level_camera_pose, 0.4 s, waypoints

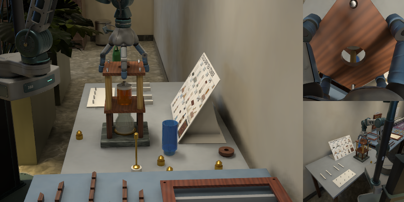R -103 447 1545, 0 100 0, 100 0 6, 153, tips 0 -86 158, 86 0 158, 0 86 158, -86 0 158. Base. Camera 1459, 0 35 94, 100 0 0
R474612636500600500600500506153t500500500i500500500m500500500r500500500 B500500500

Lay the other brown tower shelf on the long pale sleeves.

R474612636500600500600500506158t500497500i504500500m500504500r496500500
